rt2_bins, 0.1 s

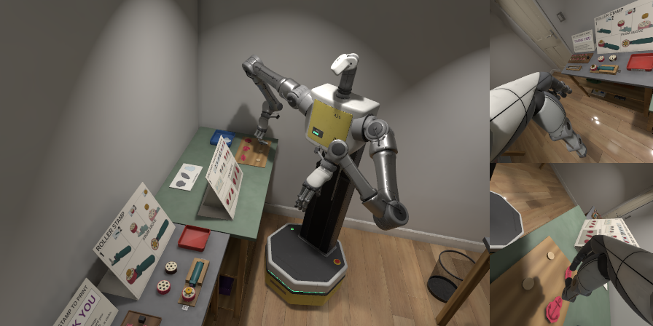R -6 -556 119, 24 -21 -95, 76 65 5, 7, tips 17 34 122, 19 67 123, 7 47 80, -11 43 71. L 524 204 396, 0 0 -100, -100 0 0, 104, tips 9 10 133, 25 -112 135, 6 -113 135, -11 -113 131. Base. Camera 1472 721 1273, -60 -56 -57, -72 69 8

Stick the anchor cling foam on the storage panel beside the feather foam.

0 112 118 121 128 122 98 239 128 128 128 128 128 128 128 128 128 128 128 128 128 128 128 128 128 128 0 128 128 128 128 128 128 128 128 128 128 128 128 128 128 128
